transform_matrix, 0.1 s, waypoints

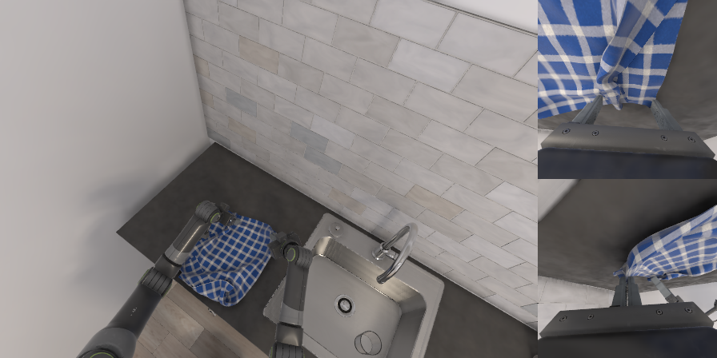R 705 149 243, 32 64 -70, -90 44 -1, 2. L 688 365 198, 47 0 -88, -4 100 -2, 87. Camera 313 -25 1267, 49 28 -83, 56 -83 6
right matrix: -0.300 -0.900 0.316 0.705 -0.629 0.436 0.644 0.149 -0.717 -0.006 -0.697 0.243; gripper: 0.002
left matrix: -0.884 -0.036 0.466 0.688 -0.040 0.999 0.001 0.365 -0.466 -0.018 -0.885 0.198; gripper: 0.087

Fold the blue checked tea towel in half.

right gripper: 0.000
left matrix: -0.884 -0.038 0.466 0.688 -0.042 0.999 0.003 0.366 -0.465 -0.017 -0.885 0.188
